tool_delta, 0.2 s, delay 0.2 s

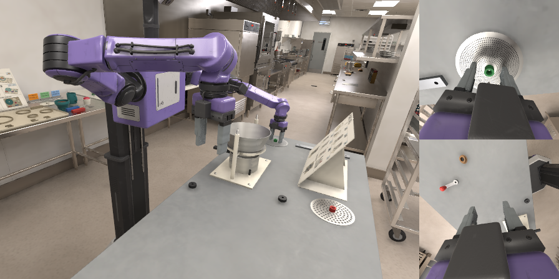R 19 244 554, 1 100 0, -75 1 66, 60. L 440 549 1377, 0 100 0, -67 0 75, 55. Base. Camera 567, 2 38 92, 100 -6 0

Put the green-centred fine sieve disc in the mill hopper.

R500500500 L500501502500499501460 B500500500
